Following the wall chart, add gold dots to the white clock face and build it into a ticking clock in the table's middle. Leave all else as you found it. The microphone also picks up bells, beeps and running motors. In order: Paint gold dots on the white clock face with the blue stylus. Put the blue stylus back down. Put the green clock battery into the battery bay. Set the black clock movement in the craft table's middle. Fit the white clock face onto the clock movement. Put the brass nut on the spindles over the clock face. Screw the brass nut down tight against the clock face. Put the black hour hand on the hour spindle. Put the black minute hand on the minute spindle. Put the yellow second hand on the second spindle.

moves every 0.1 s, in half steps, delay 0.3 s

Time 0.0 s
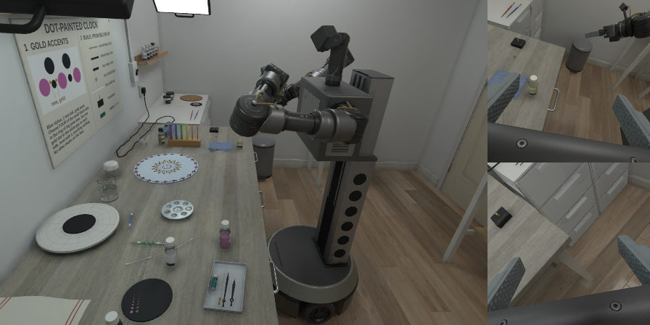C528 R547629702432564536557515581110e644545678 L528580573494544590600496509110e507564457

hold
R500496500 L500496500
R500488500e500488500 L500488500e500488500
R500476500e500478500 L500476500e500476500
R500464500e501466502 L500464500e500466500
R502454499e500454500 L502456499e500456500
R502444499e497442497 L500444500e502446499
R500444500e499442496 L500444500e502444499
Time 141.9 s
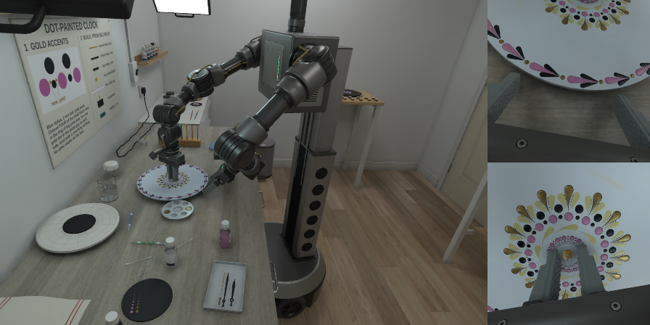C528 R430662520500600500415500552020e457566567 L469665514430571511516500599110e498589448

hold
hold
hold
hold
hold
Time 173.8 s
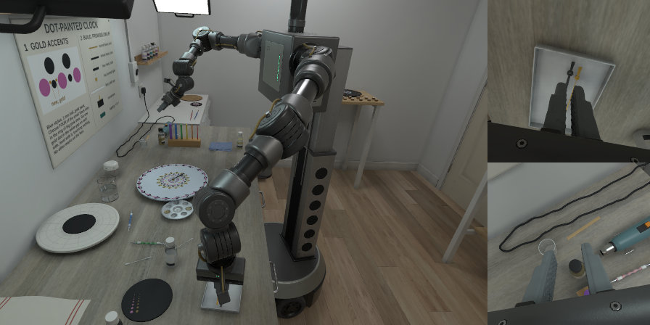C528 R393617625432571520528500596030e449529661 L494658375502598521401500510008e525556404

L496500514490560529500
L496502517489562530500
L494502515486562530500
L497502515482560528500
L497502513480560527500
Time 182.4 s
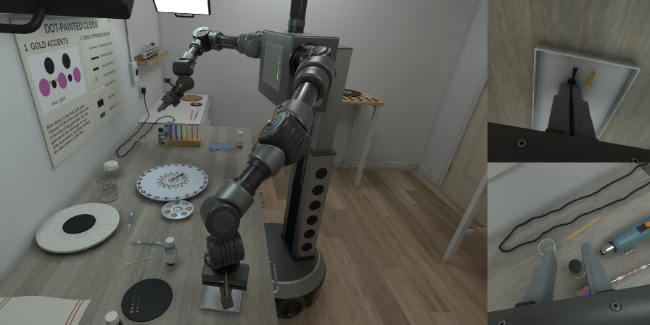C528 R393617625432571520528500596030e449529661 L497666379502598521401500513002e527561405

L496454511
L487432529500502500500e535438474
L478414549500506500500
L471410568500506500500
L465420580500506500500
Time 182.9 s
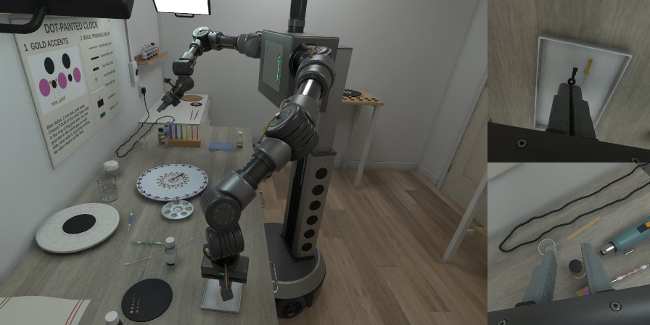C528 R393617625432571520528500596030e449529661 L496659380502598521401500513002e531556402

L461438591502506499500
L455456599502506499500
L453470603502506499500
L451476608502506499500
L451482608500506500500e453496515
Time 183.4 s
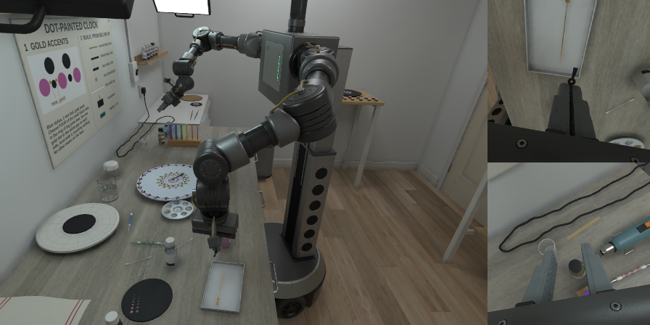C528 R393617625432571520528500596030e449529661 L488640399503598520402500518002e538542397

L450486609501506502500
L453490609500506500500
L451494608502506499500
L450498609502506499500
L450500609501506502500
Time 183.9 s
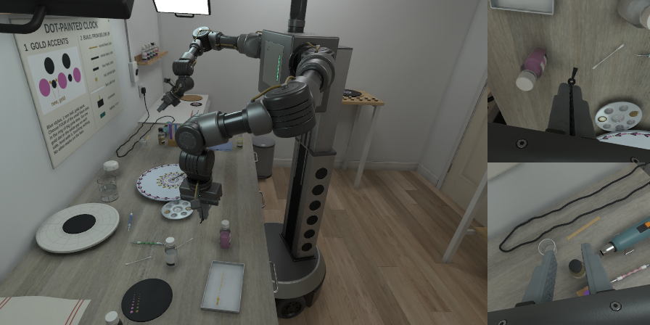C528 R393617625432571520528500596030e449529661 L475635426504598520403500523002e528542400

L453504609501506502500
L453506609500506500500e419508556
L451508610500506500500
L450508609500506500500
L451512608500506500500
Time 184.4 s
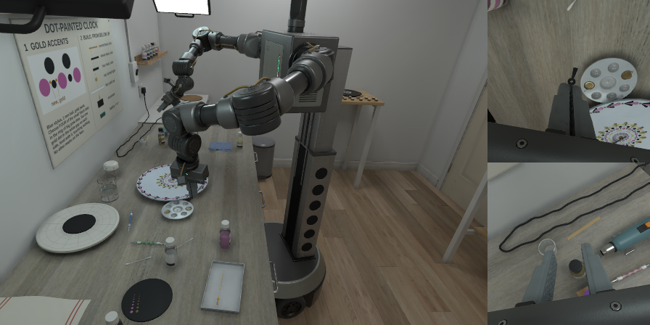C528 R393617625432571520528500596030e449529661 L464635450505598520404500527002e510545409

L451514608500506500500
L453516606501506502500
L453518606501506502500
L451520608
L451524608500504500500
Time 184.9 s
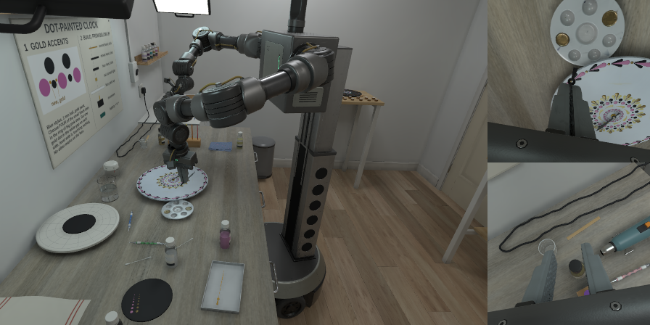C528 R393617625432571520528500596030e449529661 L451638480507598519406500533002e490549427

L453530606500506500500
L455536602498506501500
L456546598500506503500
L459550591500506503500
L469546569
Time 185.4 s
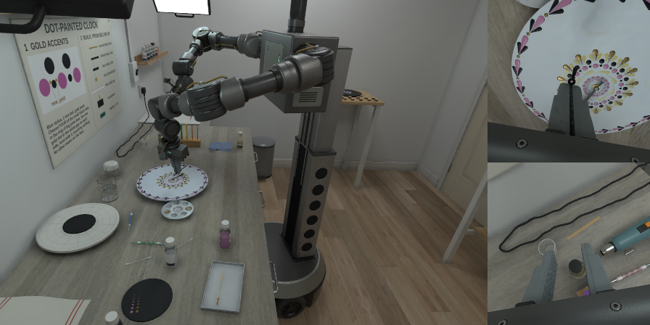C528 R393617625432571520528500596030e449529661 L439644507509598520407501538002e476554453

L480534542500502500500
L491520518
hold
hold
hold
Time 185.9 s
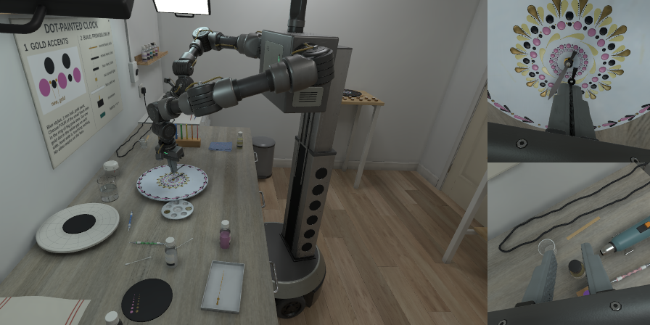C528 R393617625432571520528500596030e449529661 L431655525509598519409500541002e472560481

hold
hold
hold
hold
hold
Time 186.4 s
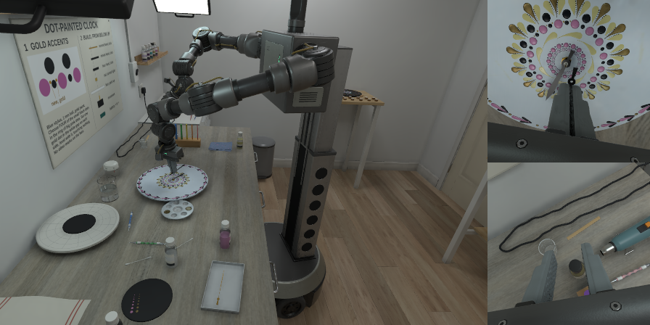C528 R393617625432571520528500596030e449529661 L431655525509598519409500541002e472561482

L504506492
L507512486
L507516484
L507516486
L504510492
L502504496
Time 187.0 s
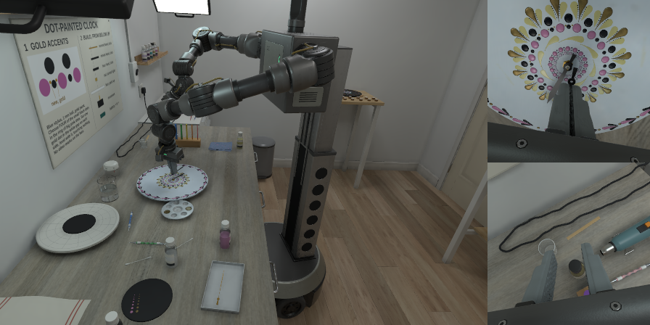C528 R393617625432571520528500596030e449529661 L431656524509598519409500541002e472561481

L500500500
hold
L501502502
L500502503
hold
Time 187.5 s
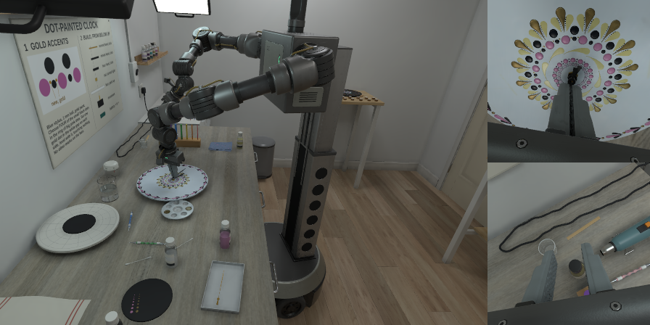C528 R393617625432571520528500596030e449529661 L432658522509598519409500541002e472563480

L497500500
L499500498
L502500499
hold
hold
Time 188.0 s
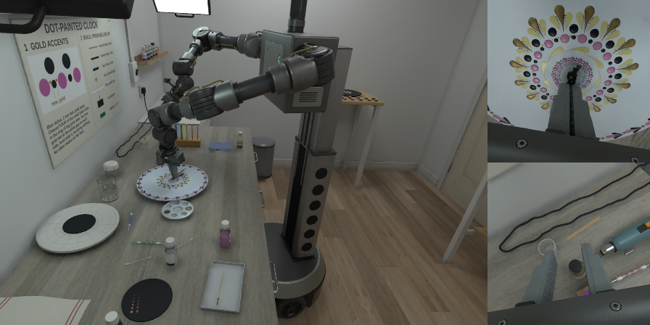C528 R393617625432571520528500596030e449529661 L432659522509598519409500541002e472563480

hold
hold
L500502500
L500502500500500500510
L500502500500500500506
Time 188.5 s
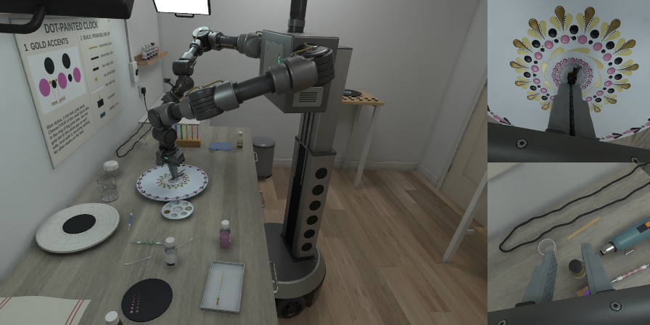C528 R393617625432571520528500596030e449529661 L432659522509598519409500541002e473563480

hold
L503500497
hold
hold
L497500500
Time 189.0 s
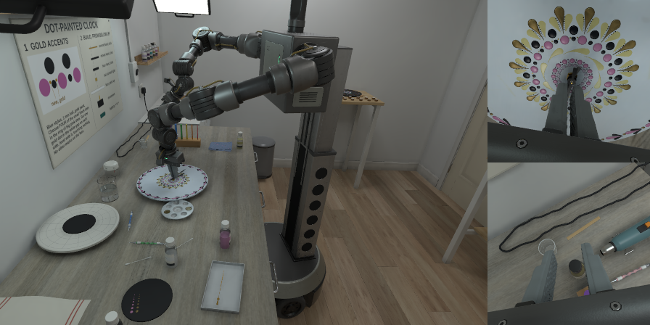C528 R393617625432571520528500596030e449529661 L432659522509598519409500541006e473563480

L496500501
L495500504
L500500503
L504500502
L506500498
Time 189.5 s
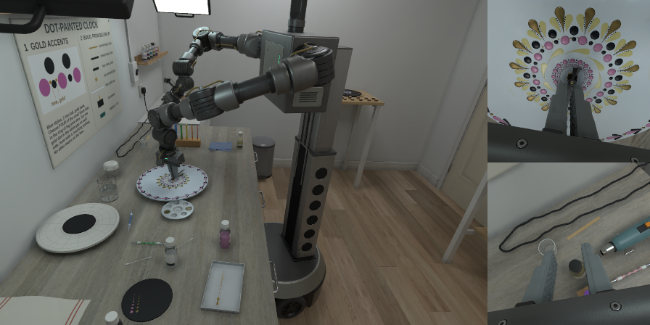C528 R393617625432571520528500596030e449529661 L432659522509598519409500541006e473563481

L505500496
L501500494
L497500497
L497500500
L500498503
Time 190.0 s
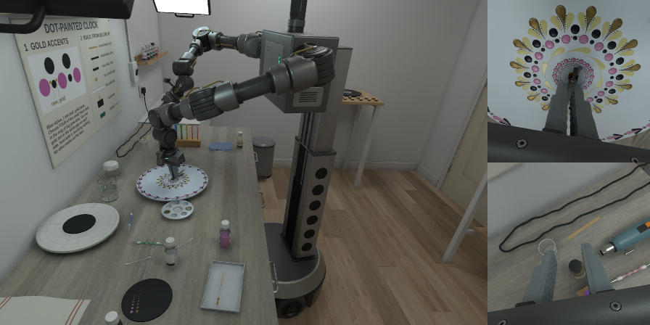C528 R393617625432571520528500596030e449529661 L432659522509598519409500541006e473563480

L500496503
L500492500
L499494496
L498496494
L498500494
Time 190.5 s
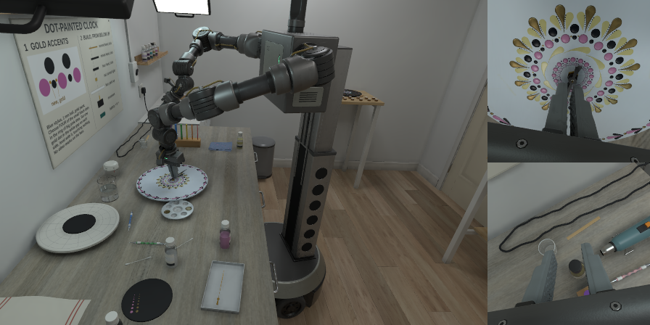C528 R393617625432571520528500596030e449529661 L432659522509598519409500541006e473563480

hold
L500504500
L500508500
L501512502
L500514500
